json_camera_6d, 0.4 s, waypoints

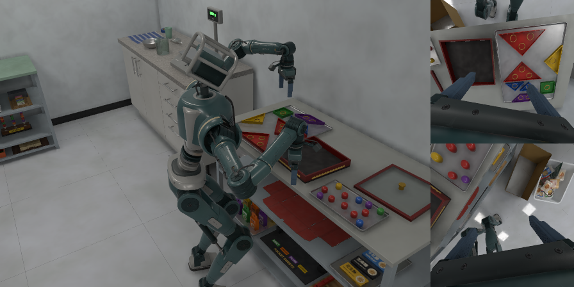R 306 116 1520, 5 86 51, -13 51 -85, 110. L 350 -267 1927, 5 85 52, -20 -50 84, 110. Base. Camera 1118, -5 -85 -52
{"right": {"position": [0.306, 0.116, 1.520], "rotation": [0.991, 0.026, -0.131, -0.125, 0.514, -0.849], "gripper": 0.110}, "left": {"position": [0.350, -0.267, 1.927], "rotation": [-0.979, 0.142, -0.148, -0.200, -0.500, 0.843], "gripper": 0.110}, "base": [0.000, 0.000, 0.000]}

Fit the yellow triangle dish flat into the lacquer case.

{"right": {"position": [0.306, 0.116, 1.520], "rotation": [0.991, 0.026, -0.131, -0.125, 0.514, -0.849], "gripper": 0.110}, "left": {"position": [0.344, -0.261, 1.952], "rotation": [-0.947, 0.203, -0.250, -0.318, -0.479, 0.818], "gripper": 0.072}, "base": [0.000, 0.000, 0.000]}
